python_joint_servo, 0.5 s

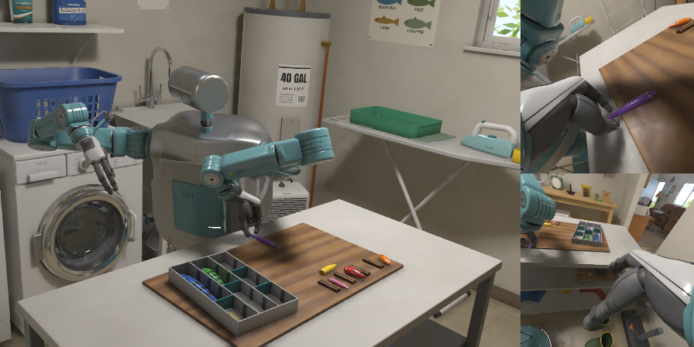R joints 108 71 -61 126 111 -69 39, 439 -171 151, -24 41 -88, 87 50 0, 96, tips 15 -12 123, 21 106 124, 4 106 125. L joints 138 32 -115 127 131 -100 -119, 348 221 29, 12 22 -97, 88 -47 0, 9, tips 16 -29 124, 16 -62 125, 6 -44 73. Torso joints 134. Base. Camera 1762 556 674, -93 -21 -31, -25 97 7
right.servo_j([1.892, 1.236, -1.056, 2.205, 1.938, -1.199, 0.688])
right.gripper.move(0.096)
right.move_thumb(0.015, -0.012, 0.123)
right.move_index(0.021, 0.106, 0.124)
right.move_middle(0.004, 0.106, 0.125)
left.servo_j([2.416, 0.550, -2.012, 2.222, 2.293, -1.743, -2.073])
left.gripper.move(0.009)
left.move_thumb(0.016, -0.029, 0.124)
left.move_index(0.016, -0.062, 0.125)
left.move_middle(0.006, -0.044, 0.073)
torso.move(0.134)
base.move(0.000, 0.000, 0.000)

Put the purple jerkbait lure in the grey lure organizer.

left.servo_j([2.395, 0.549, -2.020, 2.227, 2.269, -1.730, -2.070])
left.gripper.move(0.010)
left.move_thumb(0.015, -0.031, 0.124)
left.move_index(0.015, -0.063, 0.126)
left.move_middle(0.006, -0.044, 0.074)
